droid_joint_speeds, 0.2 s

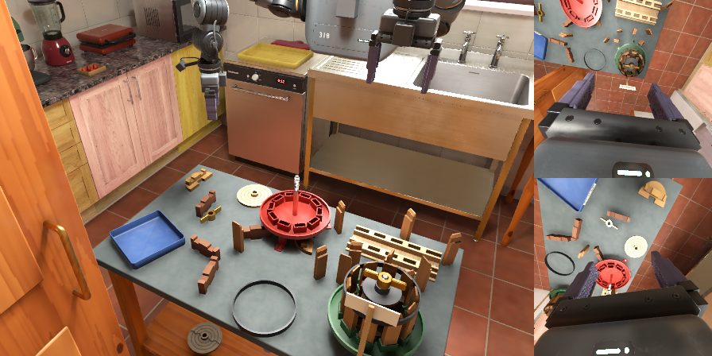R joints 123 51 -128 117 -71 13 32, 432 -291 1195, 0 0 -100, -87 -50 0, 94. L joints 138 14 -144 62 -84 57 118, 583 268 1442, 0 0 -100, 0 100 0, 94. Torso joints 770. Base. Camera 1353 395 1731, -72 -39 -58, -47 88 0

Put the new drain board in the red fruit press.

[0.00, 0.00, 0.00, 0.00, 0.00, 0.00, 0.00, 0.00, 0.10, 0.04, -0.13, 0.26, 0.34, 0.04, -0.03, 0.00, -0.001, 0.000, 0.000, 0.00]
